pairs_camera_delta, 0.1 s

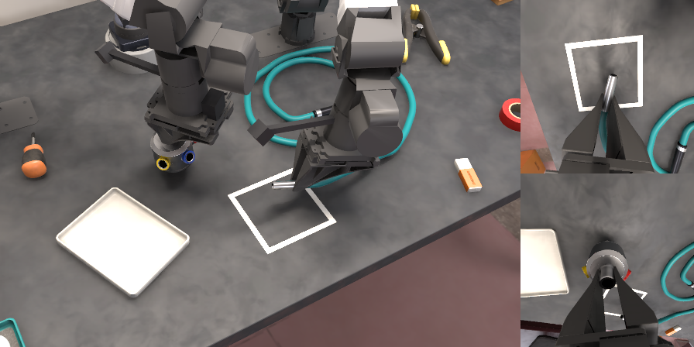R -133 -59 962, 3 57 82, 40 -76 51, 19. L 53 12 967, -21 69 69, -22 -72 65, 12. Camera 800, 6 -64 -77

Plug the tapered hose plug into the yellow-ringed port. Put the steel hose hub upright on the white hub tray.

R: position x=+6 y=-9 z=+1 rotation rx=+3.8 ry=+1.5 rz=-6.5 grip=-10 | L: position x=+5 y=-6 z=-2 rotation rx=-4.3 ry=-0.2 rz=+5.4 grip=-10
